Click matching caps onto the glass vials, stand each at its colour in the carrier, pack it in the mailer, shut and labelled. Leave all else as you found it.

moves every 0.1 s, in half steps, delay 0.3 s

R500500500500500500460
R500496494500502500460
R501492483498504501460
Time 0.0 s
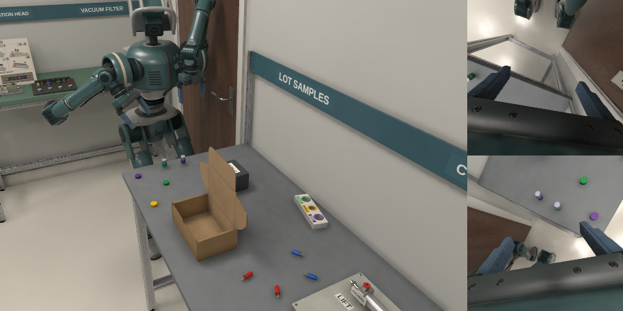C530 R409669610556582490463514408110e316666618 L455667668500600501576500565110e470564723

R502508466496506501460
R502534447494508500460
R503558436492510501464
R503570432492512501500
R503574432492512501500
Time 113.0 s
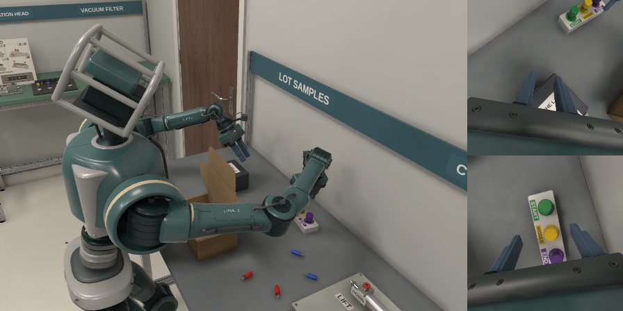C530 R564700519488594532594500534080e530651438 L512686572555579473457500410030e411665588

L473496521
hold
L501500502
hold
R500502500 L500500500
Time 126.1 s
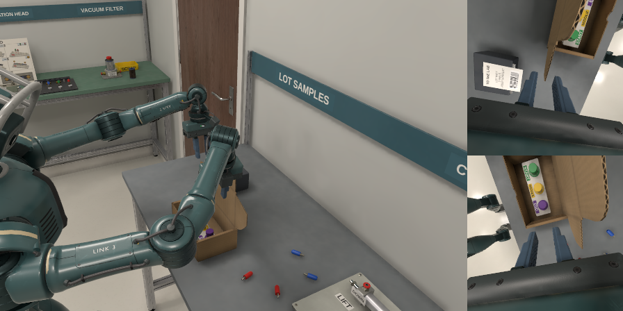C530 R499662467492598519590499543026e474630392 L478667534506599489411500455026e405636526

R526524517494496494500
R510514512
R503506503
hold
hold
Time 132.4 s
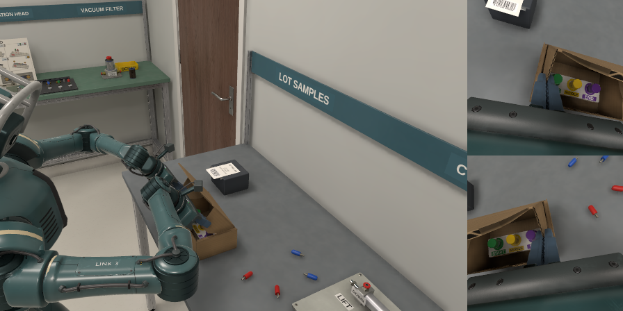C530 R486688468563570533545501410001e477644379 L463687511563570533548498413001e374659544

hold
L499500504
hold
L500500500500500500500
hold
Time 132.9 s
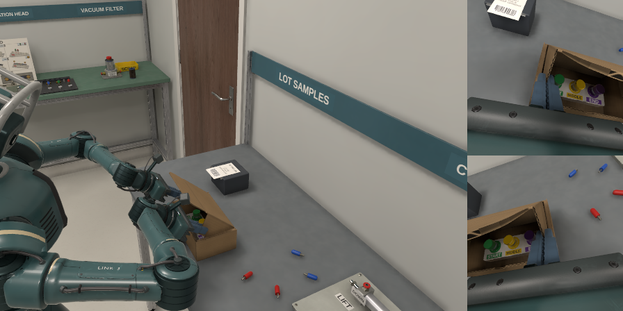C530 R485691467571560537545502410001e476647379 L461690510571560537548497412001e371662544

hold
R501502497
L500500500
hold
hold
hold
L500500500500500500512
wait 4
L491492497498498501500
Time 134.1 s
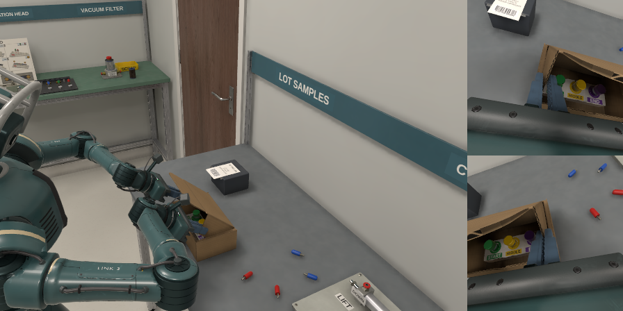C530 R485691467571560537544502410001e476648379 L461690510571560537548498412013e371662544

L476480491498498501540
L468472500499500503540
L469474516497504503540
L474468538494512506540
L476454556491524511540
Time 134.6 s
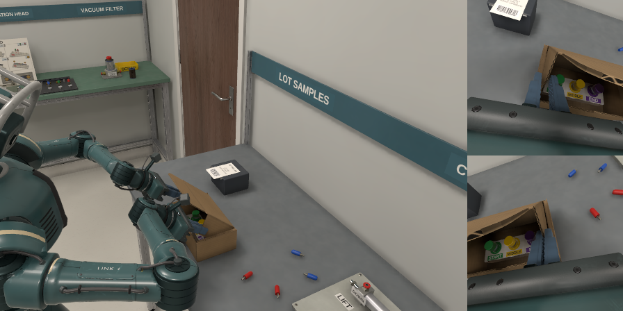C530 R485691467571560537544502410001e476648379 L458688509570561537548497413019e369661545

L486444568488530516540
L501442569488532516538
L526458561485528519500
L548482552485520524500
L572508527485508526500
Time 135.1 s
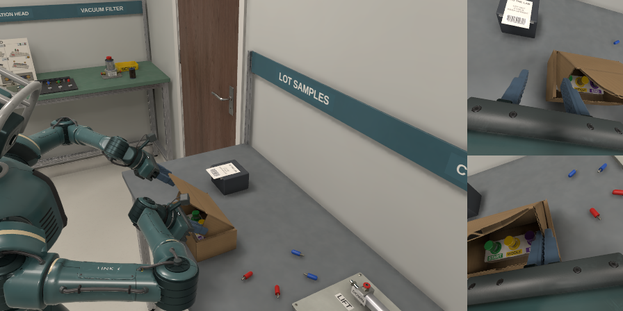C530 R485691467571560537544502410001e476648379 L452676522569569520533495406064e351648551

L587528504485498526500e613498481
L594542480486492523500
L594544466488490521500
L590548454489490518500
L587552449490490516500
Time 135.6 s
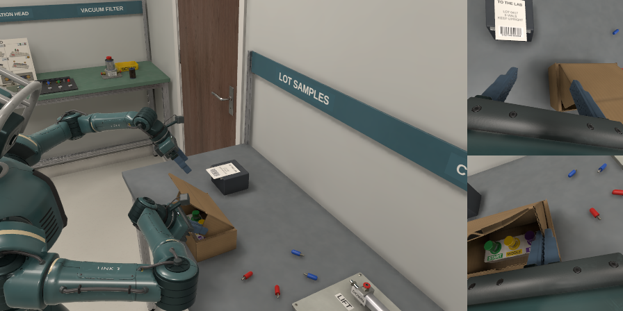C530 R485691467571560536544502410001e476648379 L469676530554584503525487404088e373647547

L582558447490488516500
L575564447488490516500
L556570453488492514500
L534572462491494511500
L510560474494496508500
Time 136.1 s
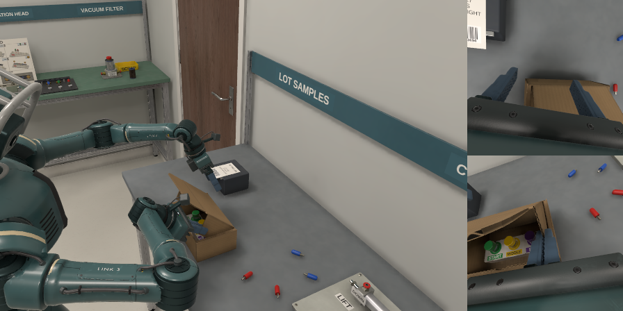C530 R485691467571560537544502410001e476648379 L492689518540592497536481409088e400649530

L492534482
L479516488
R500502500501500502512 L477510488
L483506493
L492504496
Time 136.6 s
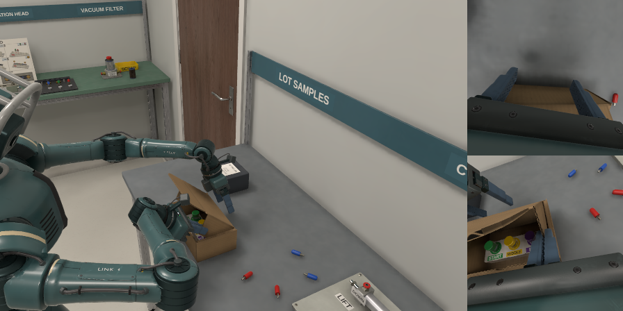C530 R485691467571560537544502410001e476648379 L497702510533594492541478411088e405654524

hold
hold
R492492496
R479480488 L500502500
R475474481500498500500
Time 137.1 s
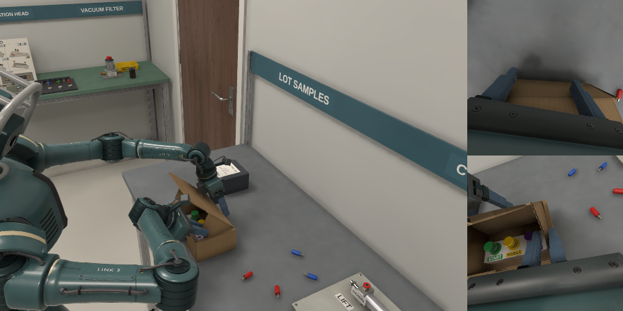C530 R485692467571561537544503410013e476648379 L494703509532594492541478411088e403655526

R480476477503494501500
R476466485506486504500
R461450498509478508500e501472470
R448440515510474512500e503466476
R438434528511472513486
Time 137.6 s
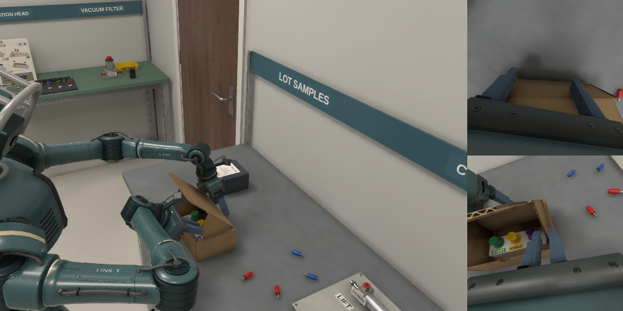C530 R480686463569561540547504412013e477645374 L494703509532594492541479411088e403655526

R436438535511470515500
R438444535513472515500
R452448532516474516500
R462454531519476519500
R476456537519478519500
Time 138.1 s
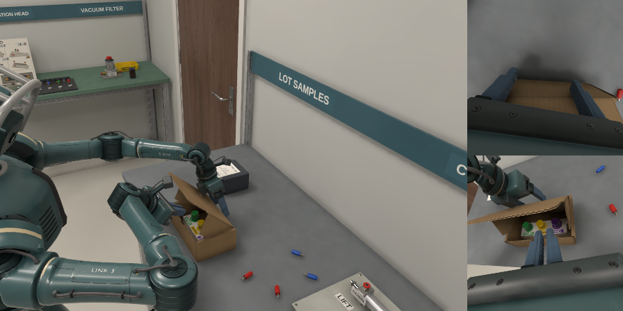C530 R465670468549562561566519427000e477639371 L494703509532594492541479411088e403654526

R484452547519478519500e501494497
R494456548516480516500
R508468539509484510500
R512482525506490504500
hold
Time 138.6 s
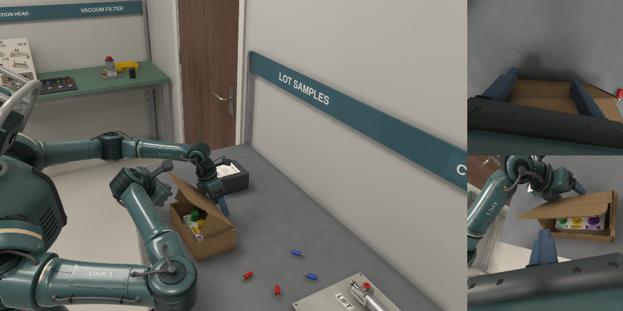C530 R458657479525557579574541447000e477638370 L494703509532594492541479411088e403654526

hold
hold
hold
hold
hold
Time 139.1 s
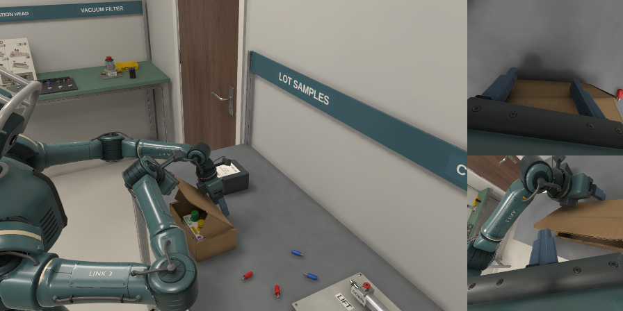C530 R459654483518554582576545453000e477638370 L494703509532594492541478411088e403654526

R500502500
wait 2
R500502500
R497512499501498502500
R498524501501496502500
R506528504
R513524508
R515518508
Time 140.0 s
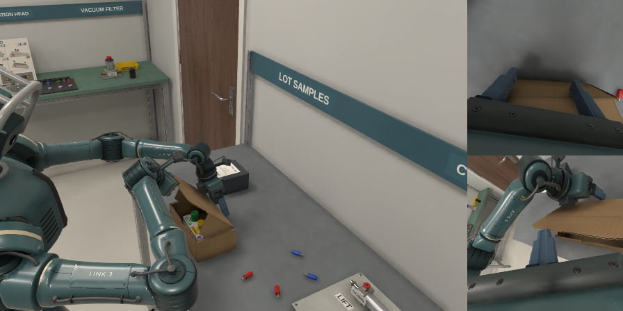C530 R459656483517554582576546454000e477640370 L494703509532594492541479411088e403654526

R511514507
R506512504
R503514501
R497524499
R495534497
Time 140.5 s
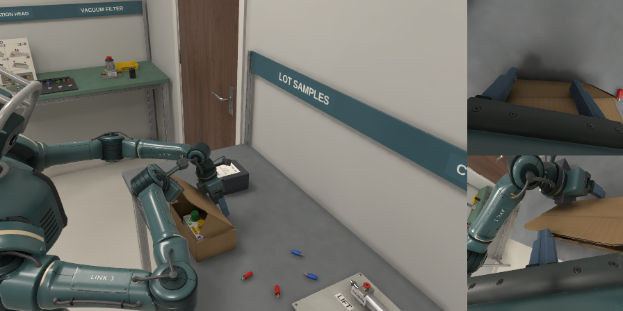C530 R462661485516554583577546455000e477643370 L494703509532594492541479411088e403654526

R490548495
R487560492e496530495
R494566494e496534493
R504566499e494534496
R516564505
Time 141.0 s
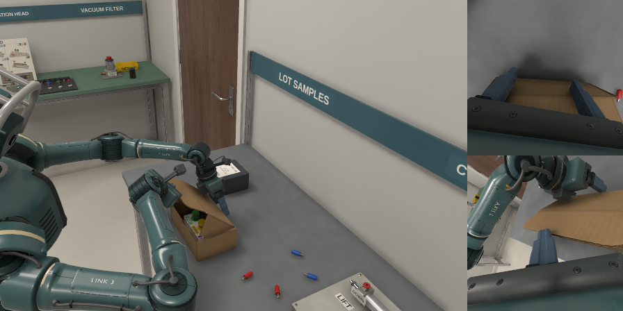C530 R458667483515554583577546456000e477648368 L495703509533594492541478412088e403654526

R521558508
R525552511 L499504496501502497500
R527550512 L501502497504502492500
R528546514 L501502497506502487500
R528538514e498510507 L502502499508502485500
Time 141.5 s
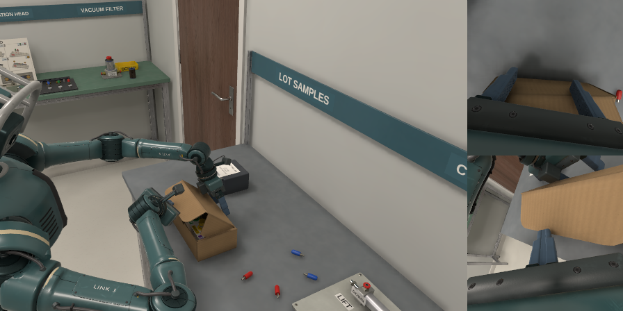C530 R459682483515554583577546455000e475657368 L495703509533594492541478412088e403654526

R526528515 L502502499509502482500
R523520512 L502502499508502480500
R515510508 L502502499508500480500
R509502503 L502504499510500478500
L502504499511500475500
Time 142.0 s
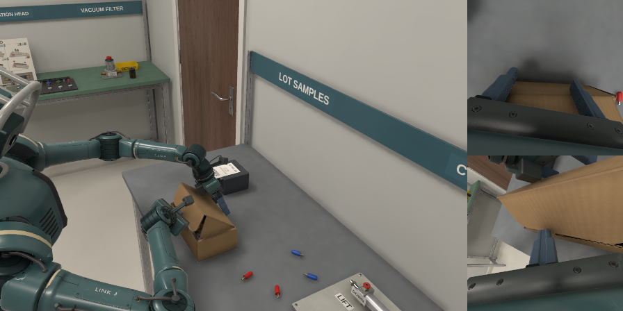C530 R465693487516555582577546455000e474660369 L495702509543590498538480410088e399656530

L503504501511500475500
R503496501 L503506501512500477500
R500496500 L503508501510500480500
R497496499 L501508502508500480500
R497496499 L501508502508500480500
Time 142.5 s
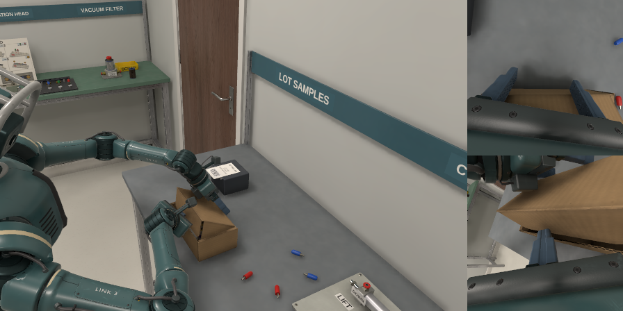C530 R465694487516555582577546455000e474660369 L496700510559581506534482408088e394658533

R499496498 L501510502506500486500
R499498498 L500510500
hold
hold
R484490488497500503500
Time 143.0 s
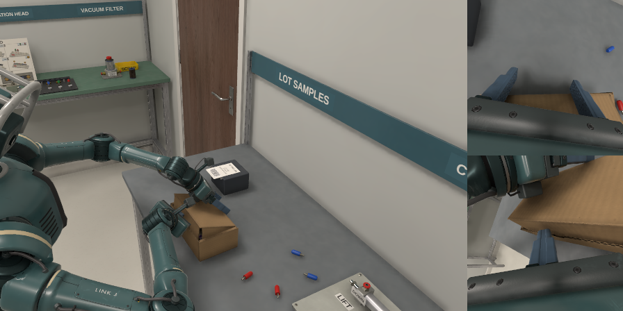C530 R464693486516555582577546455000e474661369 L497699510569572511532483407088e391660535

R471480474493502504500
R487468460491502505500
R514464451490502507500e509448462
R545466458487504511500
R565476475485504511500
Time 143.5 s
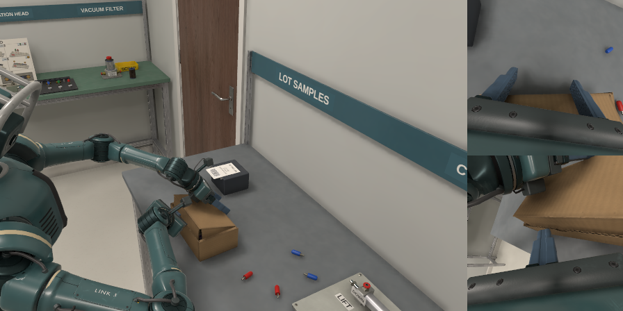C530 R460690482516557580575546453000e474658366 L497700510569572511532483407088e391660535

R581490497486504509500
R582504514488504508500 L501506502
R559522515490502507500 L508490504
R530536507 L514468510
R508544498 L517444513494492494500
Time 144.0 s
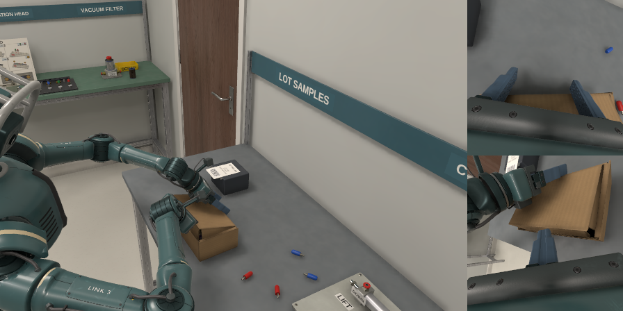C530 R476684476513567573570546445000e476647362 L497700510569572511532483407088e391660535

R496548495498502501500 L512436517485484492500
R496546495e497516499 L503448522478480490500
R497538497e498512501 L495464529475478489460
R497524499e499506498 L485482532475476487460
R497508499 L482492535475476487460
